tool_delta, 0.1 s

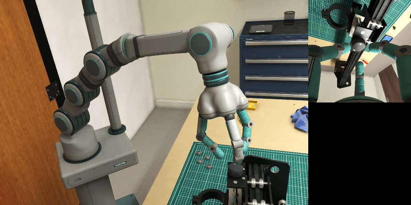R 133 471 590, 13 96 -26, 89 -23 -39, 47, tips 0 -33 177, 29 17 177, -29 17 177. Camera 858, -6 46 89, 99 14 0

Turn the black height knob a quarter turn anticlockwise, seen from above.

R500503515509498500503t500496502i503502502m497502502
